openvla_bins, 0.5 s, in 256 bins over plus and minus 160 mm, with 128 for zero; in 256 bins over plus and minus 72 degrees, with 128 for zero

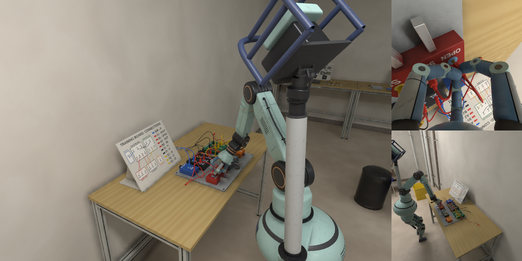R 105 242 1405, -57 79 20, -78 -45 -44, 2, tips 0 0 126, 12 7 134, -12 7 135. Base. Camera 1661, 0 -92 -39

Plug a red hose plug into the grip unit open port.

128 129 129 128 128 128 22 128 127 131 127 127 127 129 127 127 128 128 128
